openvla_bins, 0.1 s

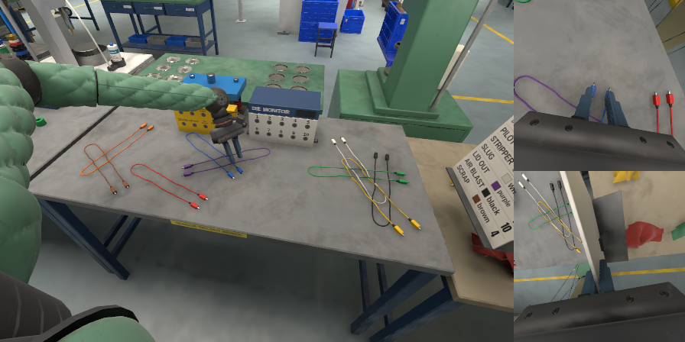R 689 -98 505, -19 66 72, 96 28 0, 4. L -78 -52 889, 29 89 36, -73 44 -51, 25. Base. Head 19 44. Camera 670, 0 -71 -71

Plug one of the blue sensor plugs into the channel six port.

128 128 128 128 128 128 0 129 130 131 128 133 130 58 128 128 128 128 128
